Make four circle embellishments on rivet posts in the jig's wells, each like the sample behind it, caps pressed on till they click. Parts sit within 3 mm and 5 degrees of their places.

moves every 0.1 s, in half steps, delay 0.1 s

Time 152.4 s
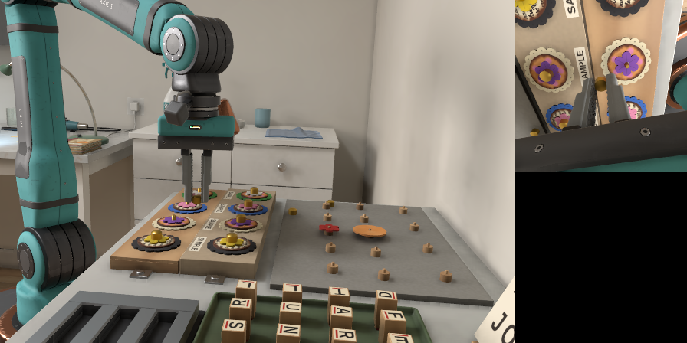C512 R475552438501600500400501499014

R460522497501518502500
hold
hold
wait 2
R500500500
R499504498
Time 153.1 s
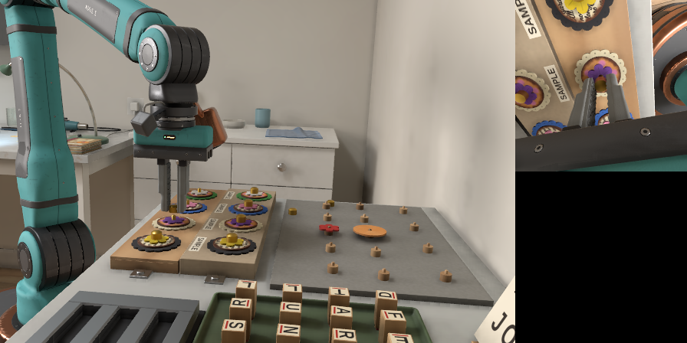C512 R468555437500600500400500509014

R499508498
R498510501
R498510501
R499510503
hold
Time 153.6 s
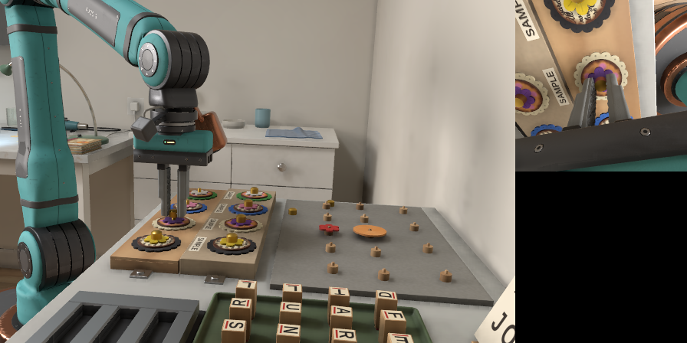C512 R468557437500600500400500509014

hold
R498500501
hold
hold
hold
R498500501500500500510
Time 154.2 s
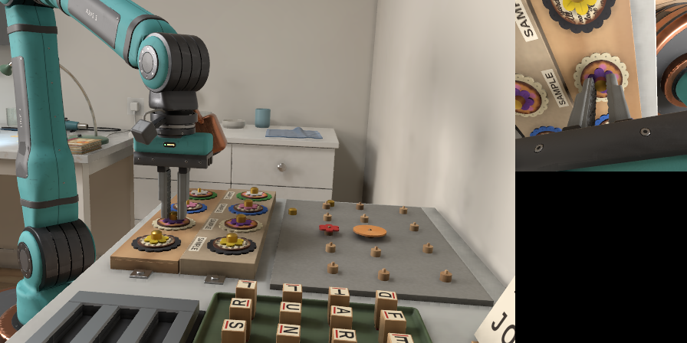C512 R469558437500600500400500509014

R498500501500500500509
hold
hold
R499488503
R499474503
R499468503
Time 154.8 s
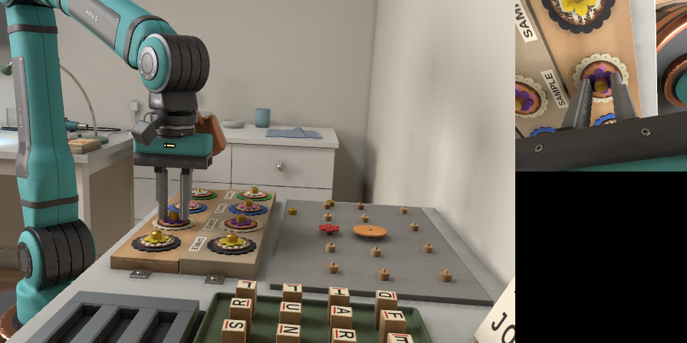C512 R468558437500600500400500509023

R498474501
hold
hold
hold
R499496503500500500477
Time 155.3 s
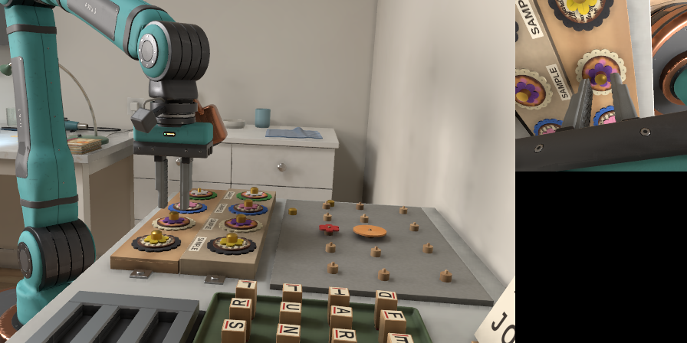C512 R468554437500600500400500509023

hold
hold
R498498501
R498502501
R498510501
